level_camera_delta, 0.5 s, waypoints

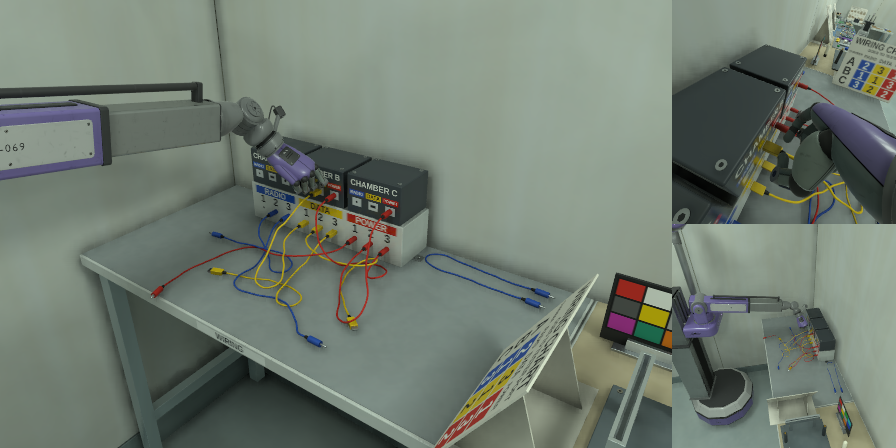R -71 512 1176, 17 90 40, 82 10 -57, 1, tips 16 31 104, 19 63 104, 7 32 71, -7 29 64, -17 30 57. Base. Camera 1423, -1 46 89, 100 2 0

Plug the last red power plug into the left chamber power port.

R458482469495435500502t501500500i499501501m499503513r499502511l500501512 B500500500
